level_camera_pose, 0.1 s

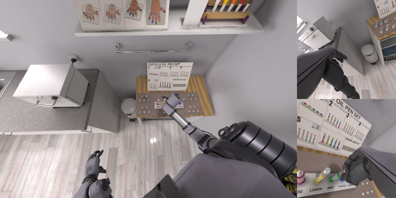R 205 807 353, -1 100 -1, 47 1 88, 9, tips 15 34 124, 21 58 125, 5 57 125, -12 43 56, -28 40 51. L -290 731 -113, 0 100 0, 41 0 -91, 96, tips 15 12 123, 26 -105 124, 5 -106 125, -16 -106 122, -40 -102 103. Base. Camera 960, 0 92 40, 100 0 0
R551702338499600499547501588009t500500500i500500500m500500500r500500500l500500500 L427683222500600500541500409096t500500500i500500500m500500500r500500500l500500500 B500500500

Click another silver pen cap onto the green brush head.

R551702338499600499547501588000t501512496i499493498m500495498
